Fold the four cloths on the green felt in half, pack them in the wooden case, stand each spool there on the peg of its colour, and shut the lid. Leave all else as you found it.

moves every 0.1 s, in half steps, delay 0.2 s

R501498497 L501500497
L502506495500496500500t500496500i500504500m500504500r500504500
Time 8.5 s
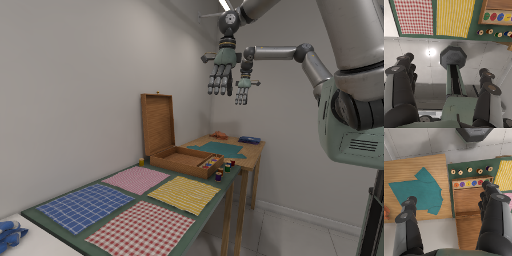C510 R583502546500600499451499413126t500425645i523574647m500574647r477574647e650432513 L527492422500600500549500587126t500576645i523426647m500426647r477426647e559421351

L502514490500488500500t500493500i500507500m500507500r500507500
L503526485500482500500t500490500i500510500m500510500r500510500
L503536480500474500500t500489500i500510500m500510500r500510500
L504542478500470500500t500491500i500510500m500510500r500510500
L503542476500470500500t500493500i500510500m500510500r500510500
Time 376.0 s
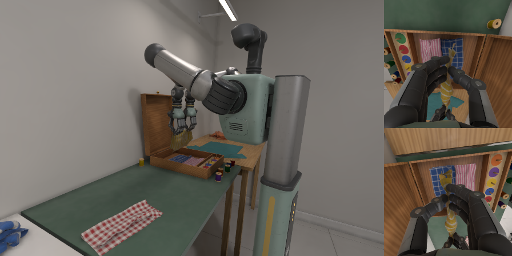C510 R499552563500600500588500452000t500492644i523506646m500509646r477507646e569457576 L479553527500600500413500549000t500509644i523494646m500491646r477491646e459458458

R478504514502500504500 L478504514502498504500
R475506517503500505500 L474506516502498504500
R473508518503498505500 L475508517502500504500
R475510517503498505500 L477510516503500505500
R476512515 L478512514503498505500
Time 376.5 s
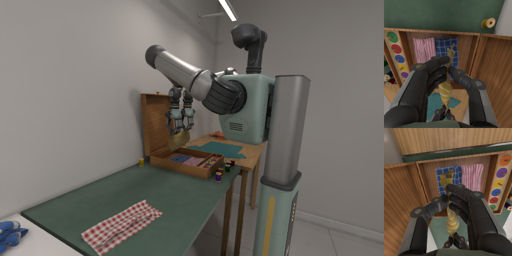C510 R493553567498600501588503452000t500492644i523506646m500509646r477507646e566458576 L473554531498600501412497548000t500509644i523494646m500491646r477491646e460459460

R476512515502500504500 L477514512503498505500
R477514512503500505500 L477516512
R479516511505500504500 L479518511502500504500
R479520511504500503500 L479520511504500503500
R478524509502500504500 L480524510504500503500
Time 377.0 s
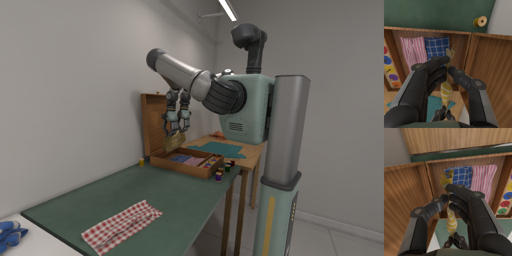C510 R486557572494600503588507453000t500492644i523506646m500509646r477507646e562462576 L466558535494600503412493547000t500509644i523494646m500491646r477491646e461461463

R482528509502500504500 L481528507
R488530506 L486530507502500504500
R495530503501500502500 L493530504
R499530498 L501532497
R503532496501500502500 L502532495
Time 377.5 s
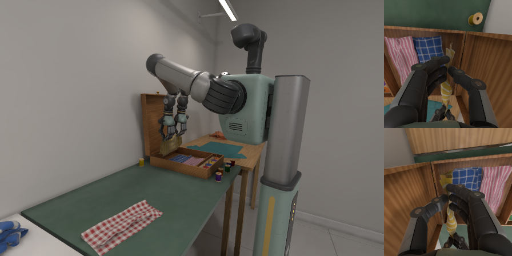C510 R481565575492600504588509453000t500492644i523506646m500509646r477507646e558466575 L461566538491600505412490547000t500509644i523494646m500491646r477491646e460466466

R504534495 L504532495
R508532494500500500500e491516500 L508532494
R512530492499500498500 L512530492499500498500e500516509
R515528490499500498500 L515528490498500496500e500516509
R517526489499500498500 L517526489e499518507
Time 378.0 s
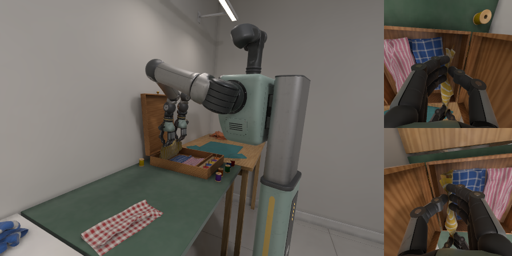C510 R482575574492600505588509453000t500492644i523506646m500509646r477507646e556471576 L462575538491600504412490547000t500509644i523494646m500491646r477491646e459471467

R520528487499500498500 L518528486499500498500
R520528487498500496500 L519528485499500498500
R520526487498500496500 L520526487498500496500
R519524488 L519524488498500496500
R520524487498500496500 L520524487498500496500
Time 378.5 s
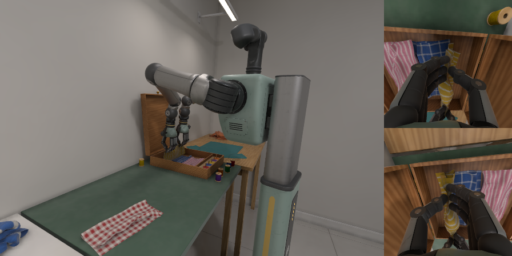C510 R487583571494600503588507453000t500492644i523506646m500509646r477507646e556475578 L467583535494600503412493547000t500509644i523494646m500491646r477491646e458476468

R522524486 L522524486
R524522485498500496500 L522522486499500498500
R524522485 L524522485498500496500
R523520484498500496500 L524520485498500496500
R523520484 L523520484498500496500
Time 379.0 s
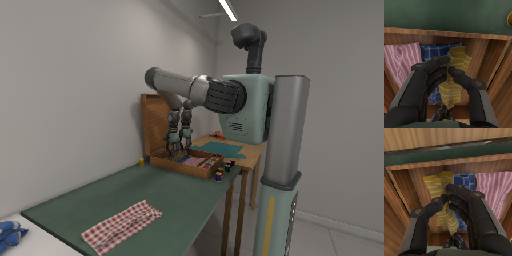C510 R492590568497600502588503453000t500492644i523506646m500509646r477507646e557479579 L473590532497600501412496547000t500509644i523494646m500491646r477491646e457480469

R522516486499500498500 L521516484
R519514488499500498500 L519512488499500498500
R515508490499500498500 L513508491
R512506492499500498500 L510506493499500498500
L506504495
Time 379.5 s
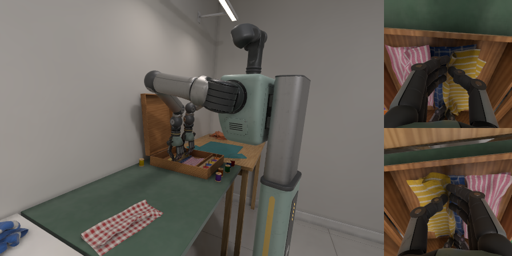C510 R498595565499600500588501453000t500492644i523506646m500509646r477507646e559482581 L478595529499600500412499547000t500509644i523494646m500491646r477491646e457484469

L503500496
hold
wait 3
R498498496
hold
R501498497
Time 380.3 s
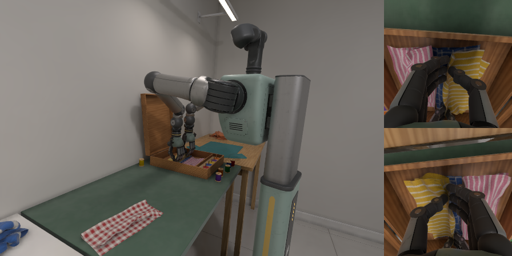C510 R499595565500600500588500453000t500492644i523506646m500509646r477507646e559482581 L479596528500600499412500547000t500509644i523494646m500491646r477491646e457485470

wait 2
Rt500497500i500504500m500501500r500503500 Lt500504501i500495500m500497501r500498500
Rt500492501i500508501m500505501r500506501 L501500497t500509501i500491500m500493501r500494500
R501500497t500487500i500511500m500510500r500509500 Lt500514501i500489500m500488501r500491500
Rt500488500i500512500m500511500r500511500 L501500497t500512500i500488500m500489500r500489500
Rt500489500i500512500m500511500r500512500 Lt500511500i500488500m500489500r500488500
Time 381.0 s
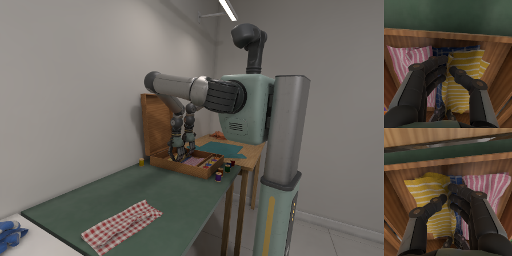C510 R499595564500600500588500453006t500488645i523511647m500511647r477511647e559482581 L479596528500600499412500547008t500514645i523489646m500488646r477488646e457485470

Rt500492500i500509500m500508500r500510500
hold
Rt500497500
hold
Rm500501500 L501500497
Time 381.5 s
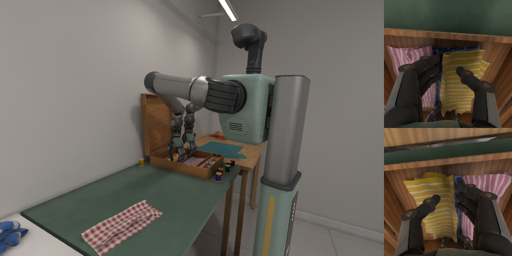C510 R499596564500600500588500453032t500474645i523524646m500524646r477525646e559482581 L479596528500600499412500547033t500526645i523475646m500475647r477475646e457485470

R501500497
hold
hold
R502496499
R502494499 L502494499
R501490497 L502490499
